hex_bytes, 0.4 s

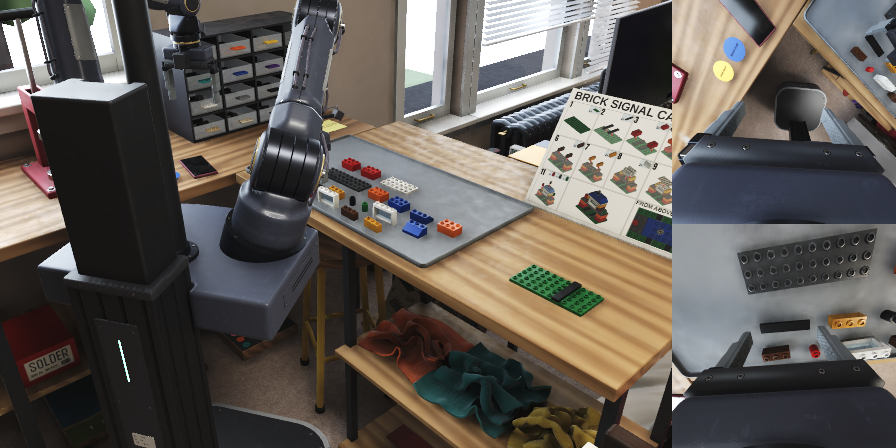R -80 657 1496, 1 100 0, 61 -1 -79, 93. L -361 432 1465, 0 100 0, 96 0 -29, 110. Base. Camera 700, -1 48 88, 100 3 0

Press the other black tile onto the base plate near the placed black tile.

81581080980080080027B800800800800800800000800800800
